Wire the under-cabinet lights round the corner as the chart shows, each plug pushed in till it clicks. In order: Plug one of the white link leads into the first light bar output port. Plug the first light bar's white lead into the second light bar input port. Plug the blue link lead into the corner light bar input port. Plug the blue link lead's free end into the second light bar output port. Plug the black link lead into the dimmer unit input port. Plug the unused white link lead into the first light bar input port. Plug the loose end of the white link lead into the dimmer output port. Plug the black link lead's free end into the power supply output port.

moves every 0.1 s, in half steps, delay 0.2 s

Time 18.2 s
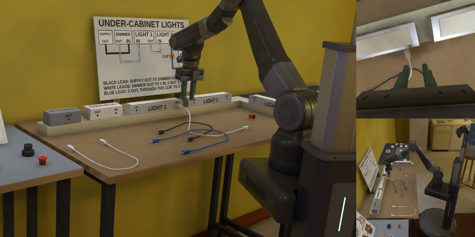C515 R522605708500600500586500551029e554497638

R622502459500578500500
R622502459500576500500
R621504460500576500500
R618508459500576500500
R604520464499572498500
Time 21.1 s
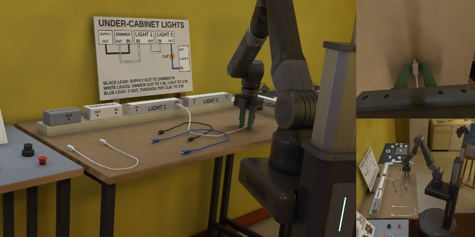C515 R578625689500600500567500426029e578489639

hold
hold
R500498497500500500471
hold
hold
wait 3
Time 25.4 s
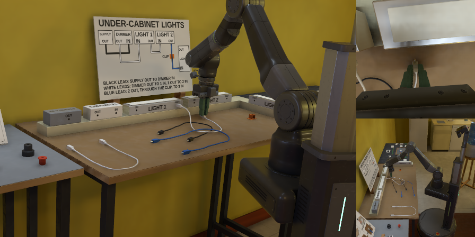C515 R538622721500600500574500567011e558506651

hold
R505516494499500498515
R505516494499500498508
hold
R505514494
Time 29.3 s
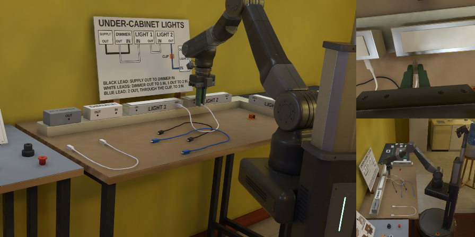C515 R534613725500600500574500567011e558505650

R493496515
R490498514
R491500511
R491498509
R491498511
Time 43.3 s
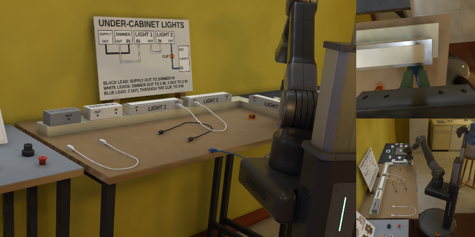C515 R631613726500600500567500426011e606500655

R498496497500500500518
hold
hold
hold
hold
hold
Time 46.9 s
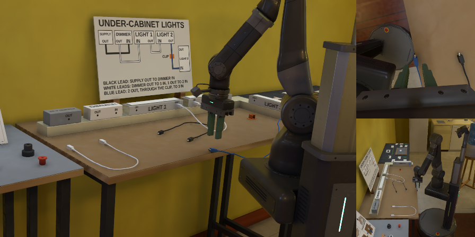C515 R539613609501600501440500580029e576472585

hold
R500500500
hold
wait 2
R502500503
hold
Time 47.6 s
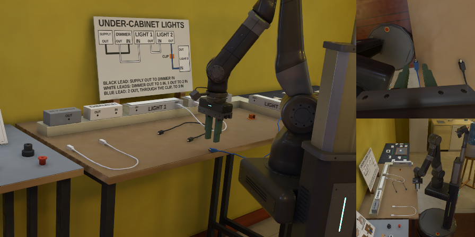C515 R537614608500600500437500578029e572473586

hold
R503500500
hold
R503502500498498501500
R502508503494498509500
R506516505489500515500
R509526509482502520500
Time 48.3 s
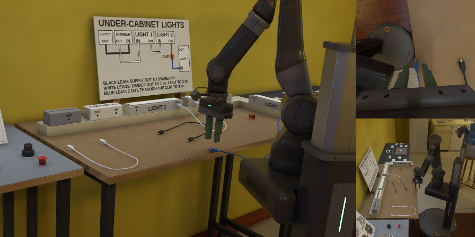C515 R538615609500600500437500577029e572473586

R509536509480502524500
R505534507488500518500
R502528503
R502516499
hold
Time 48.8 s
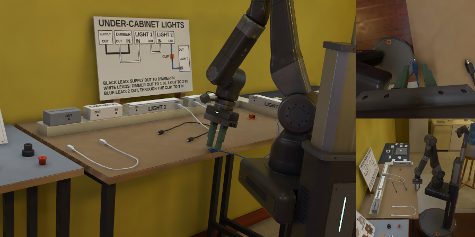C515 R539622611483598487437500578029e565476595

hold
hold
hold
R501500502498500501471
hold
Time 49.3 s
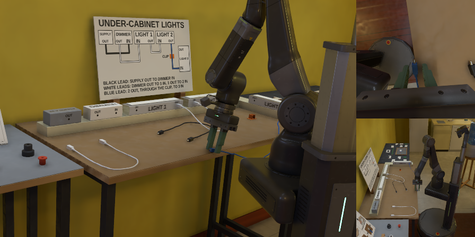C515 R539624610483598486437500578029e563477597

hold
hold
hold
hold
R502494499
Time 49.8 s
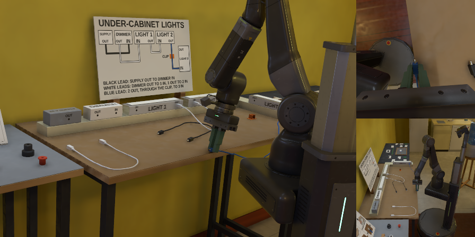C515 R539625611482597486437500578011e563477598

R502482499500500497500
R500462503502500496500
R496440512505502494500
R488434532509508491500
R473452565509516489500
R456474594508520487500
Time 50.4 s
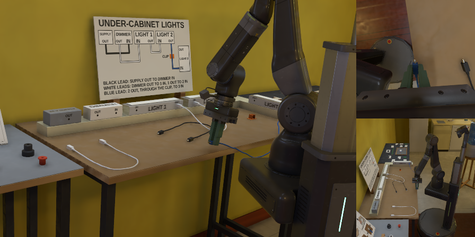C515 R539617612485598488437500578011e573473592

R449490609508524487500
R458498615509526489500
R476500619508528490500
R500500622504528492500
R526502618503528493500
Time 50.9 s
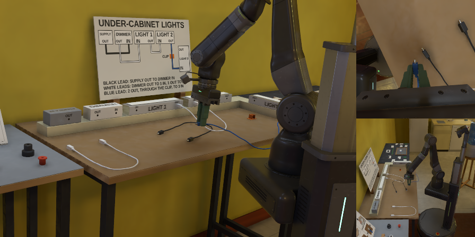C515 R528609636495600497454500589011e568475598

R549502612502528496500
R566502605503528498500
R576502598502526499500
R581504592502524499500
R585504590502524499500
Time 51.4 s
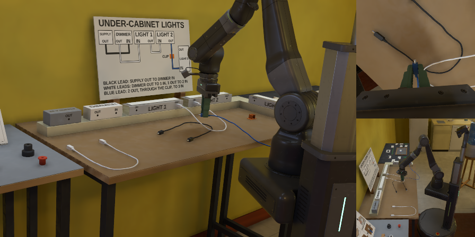C515 R536609667500600499479500598011e565481615

R588504587500526500500
R592504582500526500500
R595506577502526499500
R599506575502526499500
R601504571500524500500
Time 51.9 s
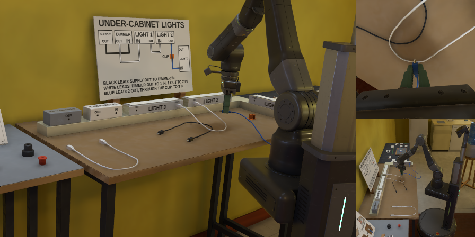C515 R559610692500600499503501600011e573485630

R601506568500524500500
R600506567502526499500
R588508570502530499500
R562514579502538499500
R528518583502544499500
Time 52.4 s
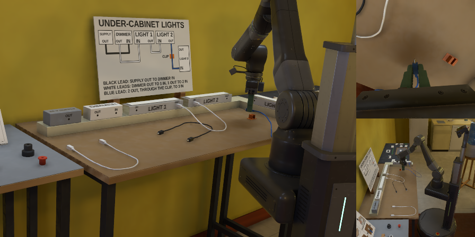C515 R586612712500600499527501596011e584491644

R492520579502544499500
R466520567502540499500
R455518558501536502500
R459514546501530502500
R470510531500522500500
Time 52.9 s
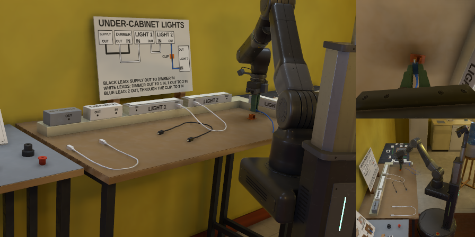C515 R591617733500600499561500579011e586504659

R481504515502512499500
R492502506
hold
hold
hold
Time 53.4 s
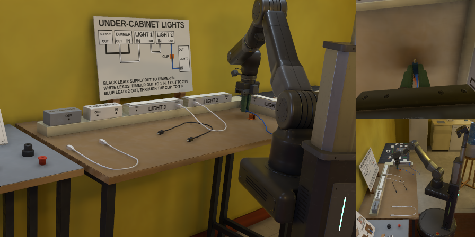C515 R584620741500600500574500568011e582510664

hold
R500498497
R501496494
hold
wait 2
R506502498500504500500
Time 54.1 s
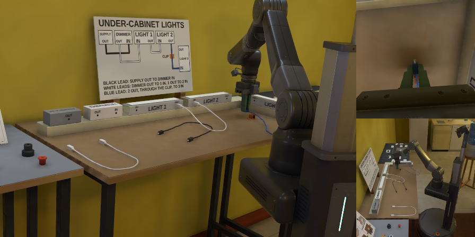C515 R584619741500600500574500568011e582510663

R510506498500506500500
R508512497
R502518499501502502500
R499518498
R500516497
hold
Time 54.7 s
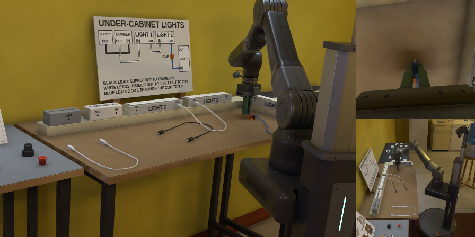C515 R586622741500600500576500565011e583511664

R500502497
hold
hold
R494496509
R488494521
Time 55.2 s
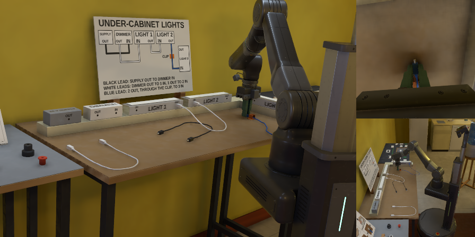C515 R586625741500600500576500565011e583512665

R481490535500498500500
R474482543
R470474545500498500500
R468468542
R467466540500498500500
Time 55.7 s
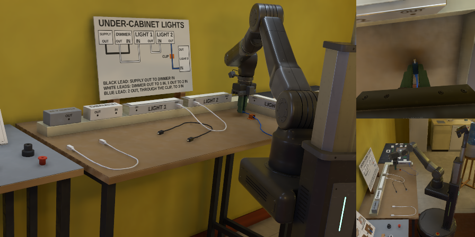C515 R581622749500600500575500566011e581516668

R469466539
R475474530
R484480519
R493490507
hold
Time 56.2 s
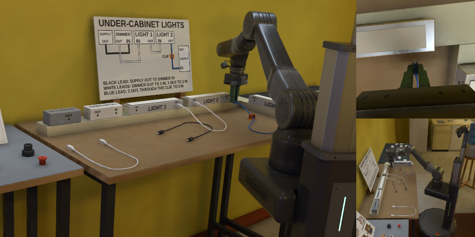C515 R573614759500600499574500567011e577523672

R500498497
hold
R500498500
R496498505500498500500
R491498511
R489498512
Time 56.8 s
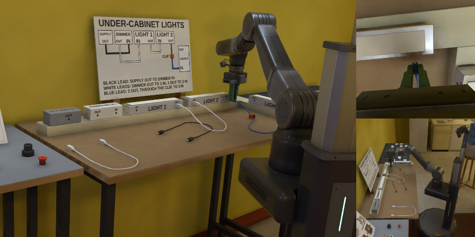C515 R572613760500600500574500567011e576524672

R489498512
R490496510
R488498511
R488498511
R486498512
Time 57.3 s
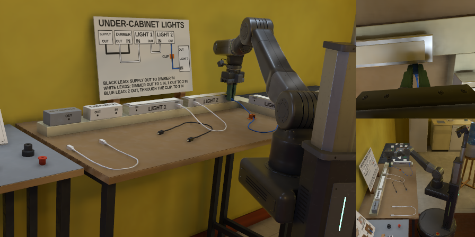C515 R570613764500600499574501567011e575529675

R490498510
hold
hold
R497498502
R500498497
R502498496
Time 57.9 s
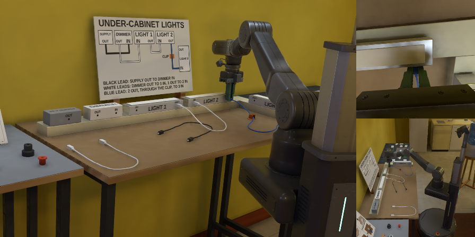C515 R569613765501600498574501567011e574532676

hold
hold
hold
hold
hold
R501496494
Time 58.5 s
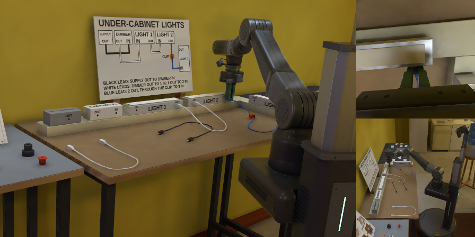C515 R569613765500600500574500567011e575530675

hold
hold
R501496494500500500518
hold
hold
hold
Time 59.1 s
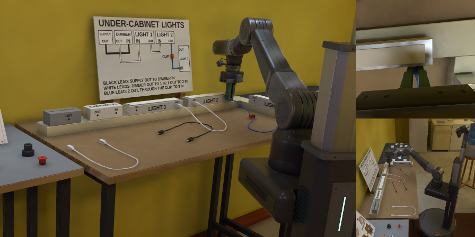C515 R569613765500600500574500567011e575529675

hold
hold
R502494499
R502480496
R498464487500496500500
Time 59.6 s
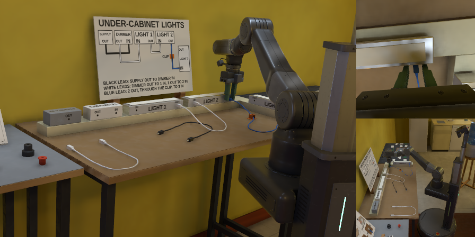C515 R569613764500600500574500567029e575529675

R491454472500492500500
R473460448500482500500
R453480423500470500500
R438496407500462500500
R431500397500458500500
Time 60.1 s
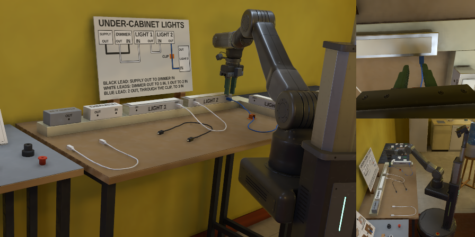C515 R567605758500600500569500573029e574520669

R431500394500456500500
R431498394500456500500
R431500394499456498500
R430500396499456498500
R430500396498458501500
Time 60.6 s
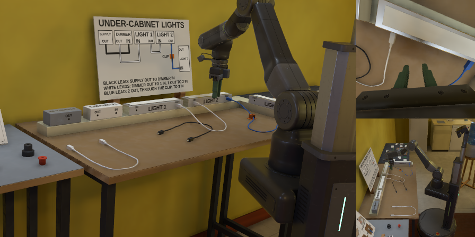C515 R549605731500600500536500593029e566502651

R431500394498458501500
R432500396498456501500
R432500396500456500500
R432500396500456500500
R431498394498458501500
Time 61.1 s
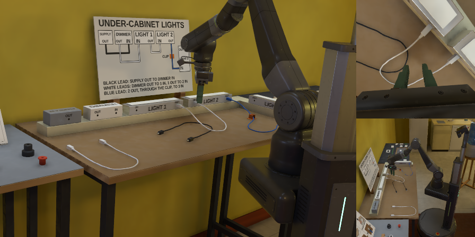C515 R529605702500600500494500600029e559492634

R431498394498458501500
R432500396498456501500
R434502398498456501500
R434506398498456501500
R442518409500454500500
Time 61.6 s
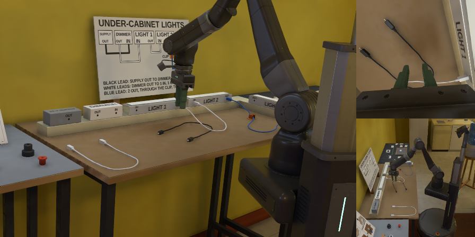C515 R510605674501600500455500589029e553487618

R455532432501454502500
R471538455498462501500
R486530473498474501500
R494518487498486501500
hold
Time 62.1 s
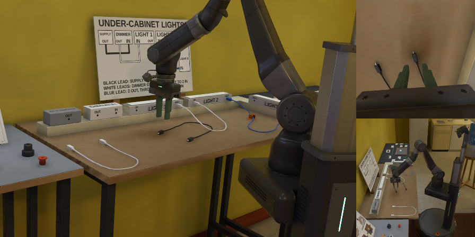C515 R496612653501600500423500563029e545488609

hold
R503498500501500502500
hold
hold
R503508500500494500500
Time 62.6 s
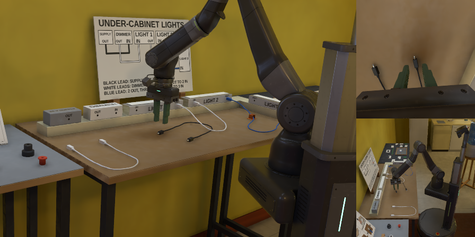C515 R495614651500600500419500558029e543489609

R505520504500488500500
R506532505500486500500
R505540504500486500500
R506536501500490500500
R504526499
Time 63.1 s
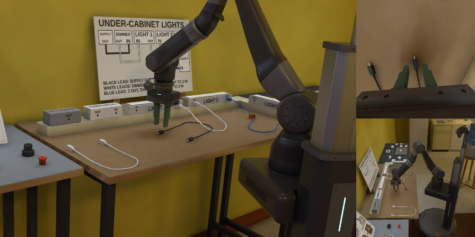C515 R495619652500600500415500552029e541491610

R502512499
hold
R502498499
hold
hold
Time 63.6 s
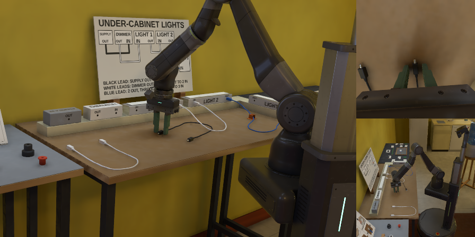C515 R495625652500600500412500548029e537494612

hold
R503498500
R501500502
R501500502
hold
hold
R502498499500500500471
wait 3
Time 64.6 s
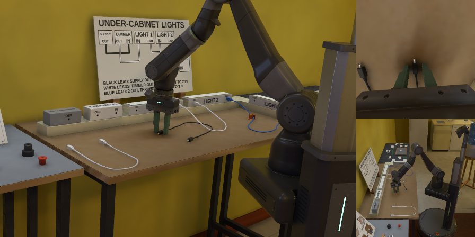C515 R495625653500600500412500548029e537494612

hold
hold
R503496498
R503486498
R502470499500502500500
R494448499500510500500
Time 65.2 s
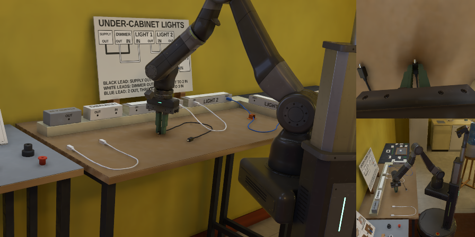C515 R495625653500600500412500548011e537494612

R488434496500524500500
R474440494500550500500
R463458492500572500500
R455478492500582500500
R454490490500584500500
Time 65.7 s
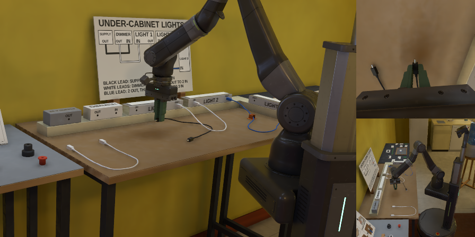C515 R492612652500600500424500565011e543489608

R457494491500584500500
R457496491500584500500
R455496492500584503500
R454498493500584503500
R450500501500584500500
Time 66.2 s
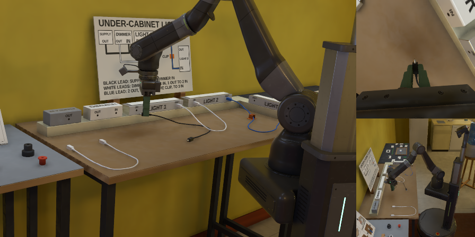C515 R479609650501600500493500600011e538492607

R444506510500580500500
R446514523500566500500
R451518532500550500500
R465514530501532502500
R479510522501516502500
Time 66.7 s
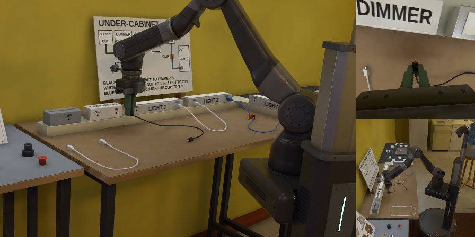C515 R465610652500600500562500578011e528500609

R492504510
R500500503
hold
hold
R496498505
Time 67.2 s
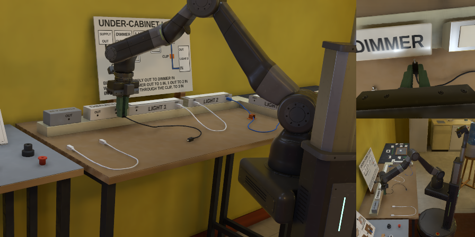C515 R459613657500600500574500568011e524505612

R492498510
R492498513
R492498513
R492498510
R490496510
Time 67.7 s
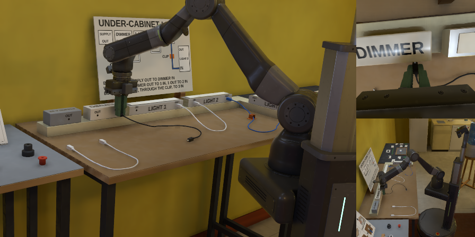C515 R457613659500600500574500568011e523507613

R491496511
R489496512
hold
R495496506
hold
